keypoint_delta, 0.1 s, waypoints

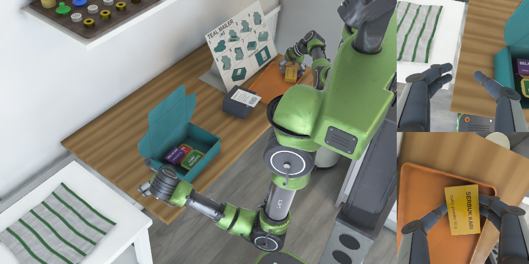R 457 1317 1719, 5 98 21, 98 0 -22, 52, tips 0 -34 145, 12 35 146, -12 35 146. L -174 1222 952, -50 78 36, 58 0 81, 40, tips 0 29 146, 12 -28 147, -12 -27 147. Base. Camera 2221, 0 71 70, 100 0 0

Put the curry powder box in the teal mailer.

R500500500515500497485500503t500508499i500493499m500493499 L499499501500502495505502502t500500500i500500500m500500500 B500500500
